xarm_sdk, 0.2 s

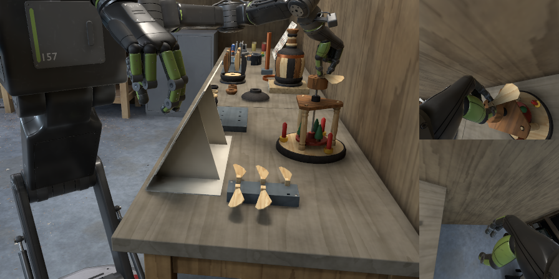R 523 5 320, 0 1 -100, 97 23 0, 45, tips 15 17 124, 24 77 126, 6 77 125, -10 40 66, -22 40 59. L 314 660 259, -15 6 -99, -22 -98 -2, 4, tips 15 -32 124, 16 -59 126, 6 -44 67, -10 -42 59, -22 -41 54. Base. Camera 1004 -238 464, -76 54 -36, 57 82 1
right.set_servo_cartesian([523.0, 5.4, 319.7, 179.7, -0.2, 103.1])
right.set_gripper_position(396)
right.move_thumb(15.3, 17.1, 124.5)
right.move_index(24.1, 76.8, 125.8)
right.move_middle(5.9, 76.7, 125.4)
right.move_ring(-9.6, 40.5, 65.8)
right.move_little(-21.6, 39.6, 59.2)
left.set_servo_cartesian([314.2, 659.9, 258.9, -178.6, 8.9, -12.4])
left.set_gripper_position(36)
left.move_thumb(14.8, -32.5, 124.4)
left.move_index(15.9, -59.2, 126.0)
left.move_middle(6.4, -43.7, 66.6)
left.move_ring(-10.3, -42.0, 58.9)
left.move_little(-21.6, -40.8, 53.8)
base.move(0.0, 0.0, 0.0)

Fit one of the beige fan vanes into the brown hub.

right.set_servo_cartesian([523.2, 5.5, 319.7, 179.7, -0.3, 103.1])
right.set_gripper_position(397)
right.move_thumb(15.4, 17.1, 124.5)
right.move_index(24.0, 77.0, 125.8)
right.move_middle(5.9, 76.0, 125.4)
right.move_little(-21.5, 39.7, 58.9)
left.set_servo_cartesian([317.9, 659.9, 267.0, -178.6, 8.9, -12.4])
left.set_gripper_position(55)
left.move_thumb(14.9, -31.2, 124.4)
left.move_index(15.3, -62.0, 125.6)
left.move_middle(6.3, -43.7, 67.5)
left.move_ring(-10.4, -42.1, 59.8)
left.move_little(-21.3, -40.7, 53.8)
base.move(-0.1, -0.2, 0.0)
